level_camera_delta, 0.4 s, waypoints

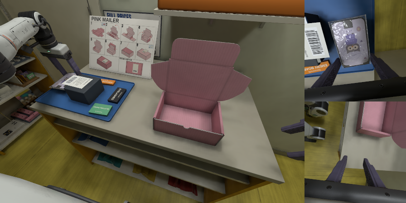R 329 268 134, -10 95 29, 27 -25 93, 50. L -434 369 575, 4 99 15, -96 0 27, 90. Base. Head 16 45. Camera 1218, 0 71 71, 100 0 0

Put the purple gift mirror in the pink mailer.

R500500500 L498485496500500500496 B500500500 E499500
